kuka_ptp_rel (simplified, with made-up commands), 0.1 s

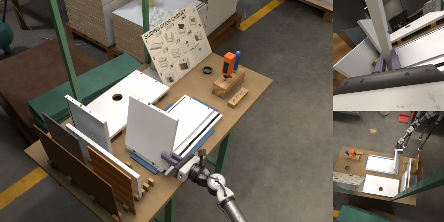R joints 88 30 -65 79 -72 28 -65, 820 -351 104, 100 4 -3, 3 -96 -26, 16. Torso joints 670. Base. Camera 361 216 1114, 43 -54 -72, -77 -63 1

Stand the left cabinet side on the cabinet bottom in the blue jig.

PTP_REL {A1 0.29, A2 -0.46, A3 -0.49, A4 0.28, A5 0.15, A6 -0.44, A7 -3.30}
GRIP(0.5)
